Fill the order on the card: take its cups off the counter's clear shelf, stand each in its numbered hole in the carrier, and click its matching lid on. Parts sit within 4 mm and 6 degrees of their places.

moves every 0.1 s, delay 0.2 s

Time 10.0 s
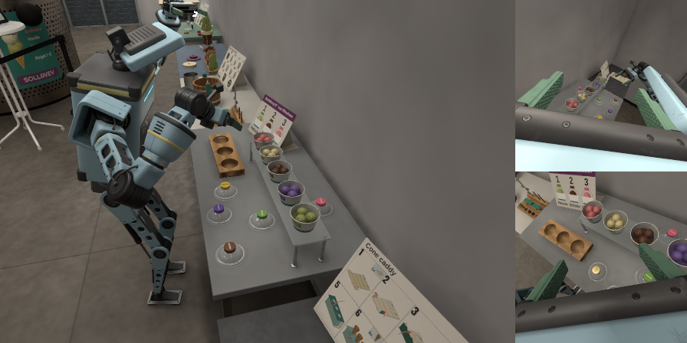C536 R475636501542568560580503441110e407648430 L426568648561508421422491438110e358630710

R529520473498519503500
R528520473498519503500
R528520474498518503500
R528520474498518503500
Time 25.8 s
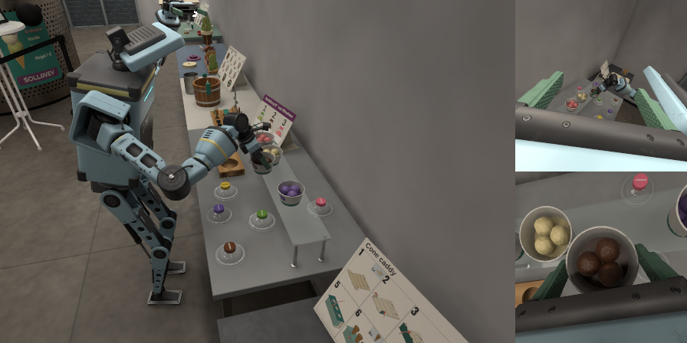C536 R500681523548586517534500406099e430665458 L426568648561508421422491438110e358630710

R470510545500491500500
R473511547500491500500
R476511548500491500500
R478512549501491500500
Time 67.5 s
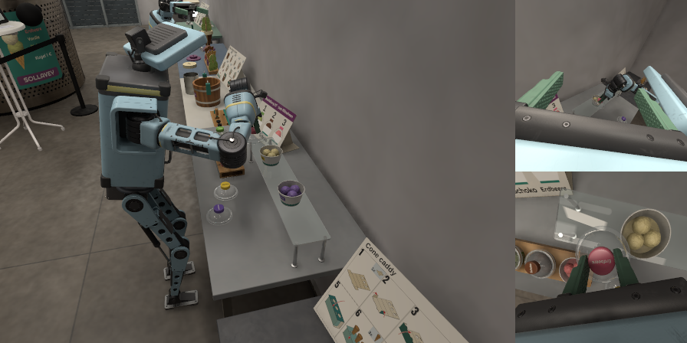C536 R487672566523595520567499426037e478645481 L429568656575508435435490424110e350630704

R460527523500494500500
R463533519500494500500
R469536516500495500500
R480531510500496500500
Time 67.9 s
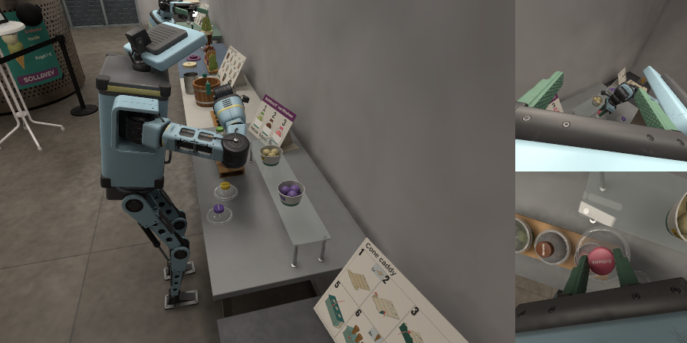C536 R472683574521595522573500432037e479653490 L429568656575508435435491424110e350630704

R490523504
R497512501
R500504500
hold
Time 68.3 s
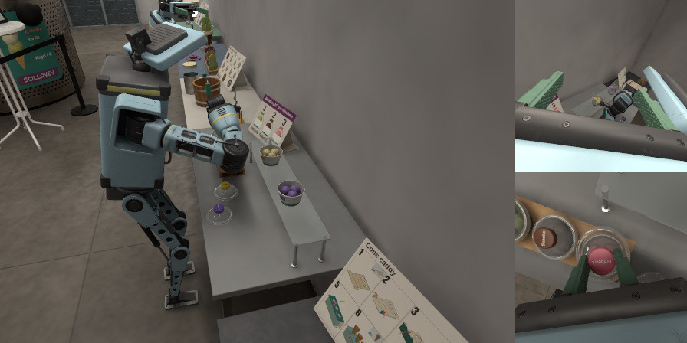C536 R467693577521595523575500434037e477659492 L429568656575508435435491424110e350630704

R500500500500499500500
hold
hold
R495511498
R491521497
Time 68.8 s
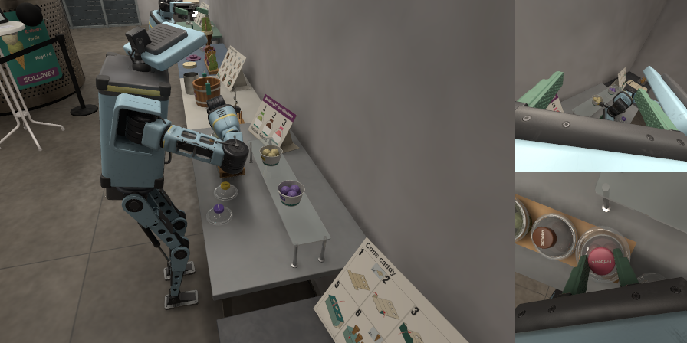C536 R467693577520595523576500435037e477659492 L429568656575508435435491424110e350630704

R493521498
R497514499
R499509500
R500507500
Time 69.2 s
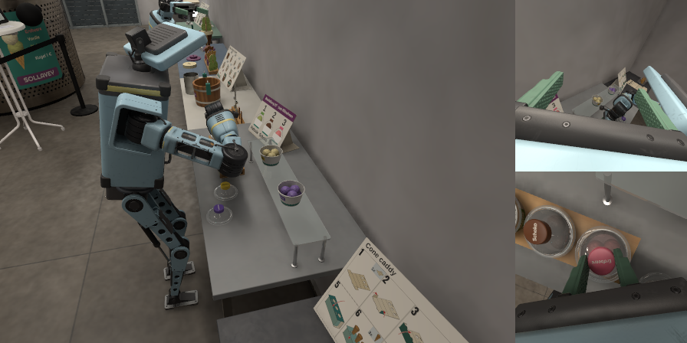C536 R464701576520595523576500435039e475664491 L429568656575508435435491424110e350630704

R500505500500500500490
R500505500
R500506500
R500509500
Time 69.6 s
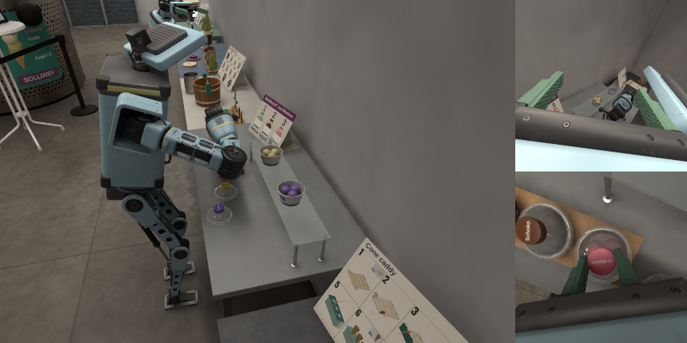C536 R464704576520595523576500435039e475665491 L429568656575508435435491424110e350630704

R500511500
R499512499
R499512499500500501500
R499512499
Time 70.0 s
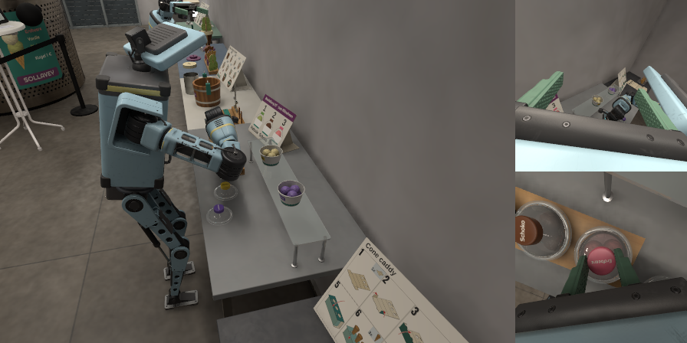C536 R464706576522595524576499435040e474666490 L429568656575508435435491424110e350630704

hold
hold
R500506499499500502522
R500501499
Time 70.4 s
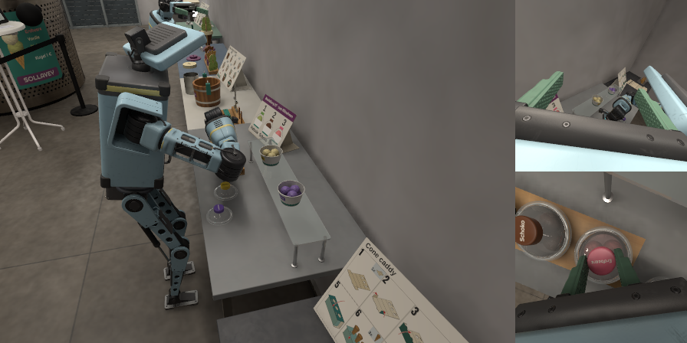C536 R464706576522595525576500435040e474666490 L429568656575508435435490424110e350630704

R501497501
hold
hold
hold
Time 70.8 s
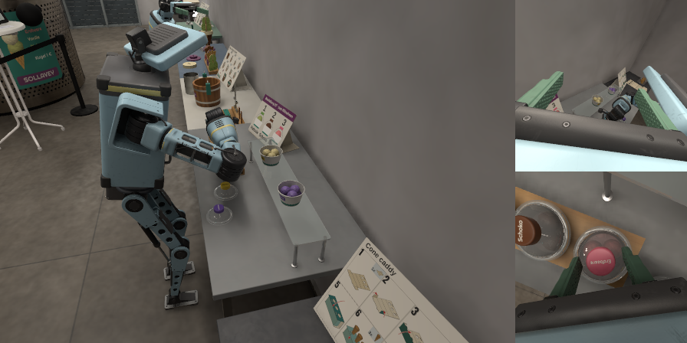C536 R464706576520595524576500435062e474666490 L429568656575508435435491424110e350630704

hold
hold
hold
R499493499
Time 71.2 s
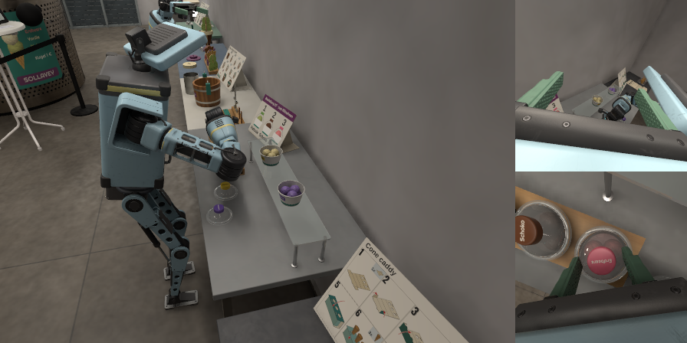C536 R464706576520595524576500435062e474666490 L429568656575508435435491424110e350630704

R498483498500500500540
R492471497500500500540
R485463495500500500539
R479459495e509476511
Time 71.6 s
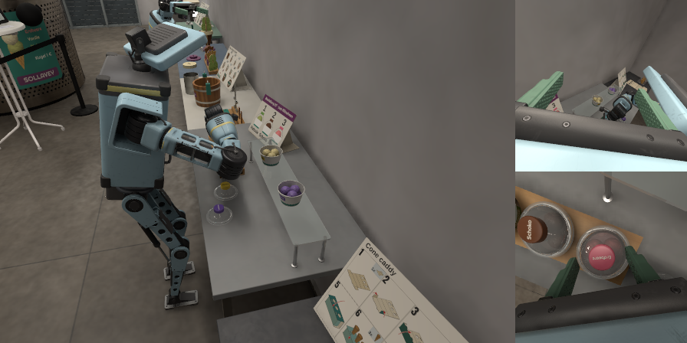C536 R463699575520595524576500435086e475663491 L429568656575508435435491424110e350630704

R477461496e511463512
R481471497e510461509
R487482498e507468505
R494492498e503483502
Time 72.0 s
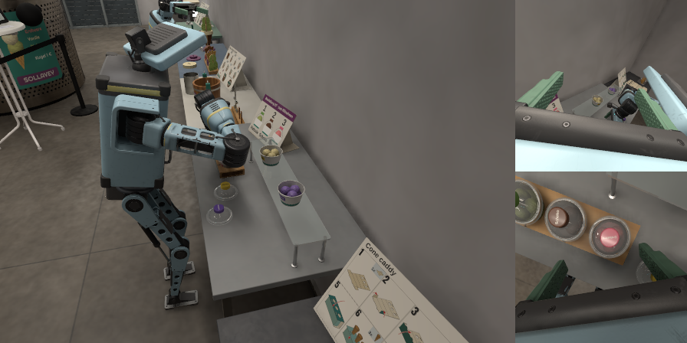C536 R454683573521595524576500435110e480649495 L429568656575508435435491424110e350630704

hold
R500500500
hold
hold
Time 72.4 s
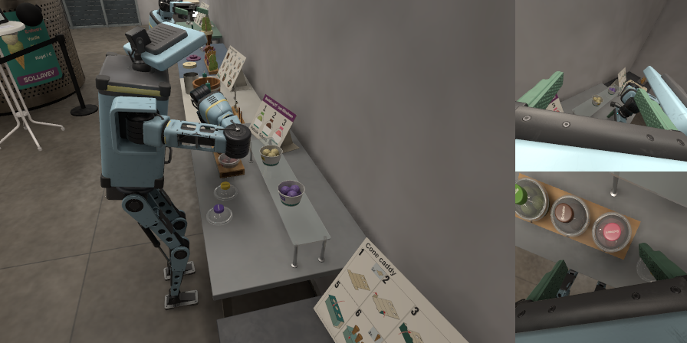C536 R452681572520595524576500435110e480645495 L429568656575508435435491424110e350630704

hold
hold
hold
hold
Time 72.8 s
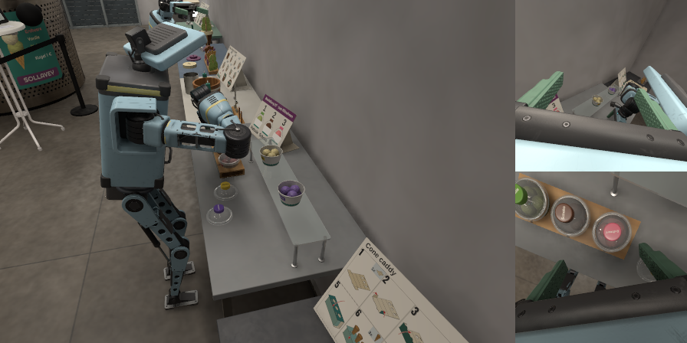C536 R452681572520595524576500435110e480645495 L429568656575508435435491424110e350630704

hold
hold
hold
hold
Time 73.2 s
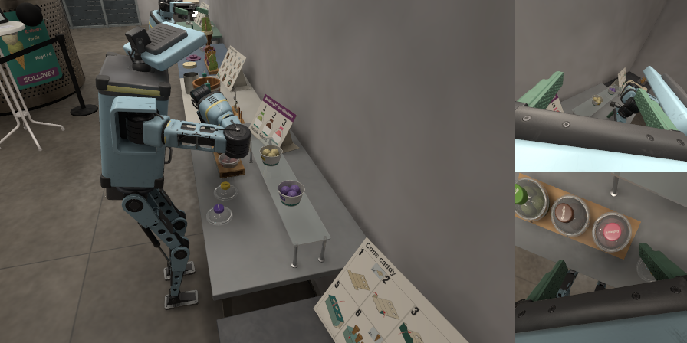C536 R452681572520595524576500435110e480645495 L429568656575508435435491424110e350630704

done
